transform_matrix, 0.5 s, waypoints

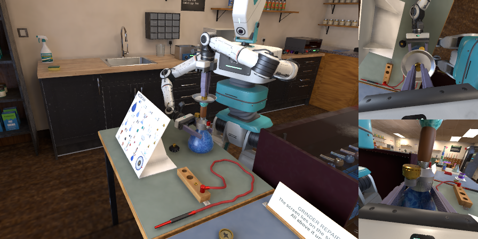R 346 8 101, -8 99 -14, 100 8 0, 86. L 348 -15 317, 0 1 -100, -98 -20 0, 17. Base. Camera 1220 720 687, -63 -66 -42, -73 68 3
right matrix: -0.008 0.997 -0.080 0.346 0.144 0.080 0.986 0.008 0.990 -0.003 -0.144 0.101; gripper: 0.086
left matrix: 0.204 -0.979 0.000 0.348 -0.979 -0.204 0.005 -0.015 -0.005 -0.001 -1.000 0.317; gripper: 0.017
base: 0.000 0.000 0.000

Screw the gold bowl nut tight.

right matrix: -0.007 0.997 -0.078 0.347 0.148 0.078 0.986 0.007 0.989 -0.004 -0.148 0.098; gripper: 0.081
left matrix: 0.254 -0.967 -0.001 0.349 -0.967 -0.254 0.005 -0.015 -0.005 -0.001 -1.000 0.316; gripper: 0.028
